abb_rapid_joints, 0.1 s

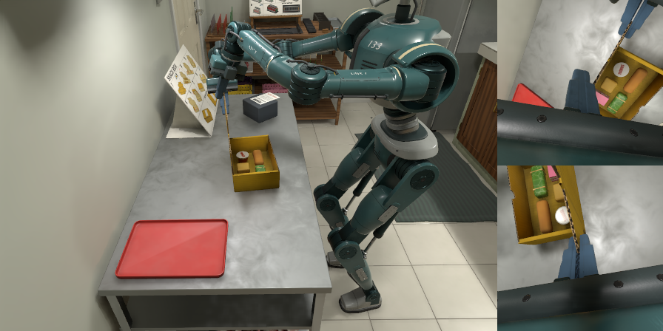R joints 69 26 -57 65 94 -86 -59, 573 -96 964, -5 57 -82, 100 5 -3, 2. L joints 93 7 -78 69 70 -90 -16, 588 -12 1067, 37 -4 -93, -91 -23 -35, 0. Torso joints 400. Base. Camera 550 1046 1533, -4 -81 -58, -100 7 -4
T_ROB_R: MoveAbsJ [69.1,25.9,-57.1,65.0,93.7,-85.9,-59.4], vmax, fine, tool0;
T_ROB_R: g_MoveTo 2.2;
T_ROB_L: MoveAbsJ [92.9,6.9,-77.8,69.4,70.4,-90.4,-16.5], vmax, fine, tool0;
T_ROB_L: g_MoveTo 0.0;
Set_torso [399.7];
Set_base [0.0,0.0,0.0];

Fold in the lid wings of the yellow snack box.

T_ROB_R: MoveAbsJ [68.9,26.0,-57.1,65.0,93.7,-85.8,-59.5], vmax, fine, tool0;
T_ROB_R: g_MoveTo 0.2;
T_ROB_L: MoveAbsJ [93.6,7.2,-79.2,69.6,71.6,-89.4,-16.1], vmax, fine, tool0;
Set_torso [401.0];
Set_base [-0.1,0.2,0.0];
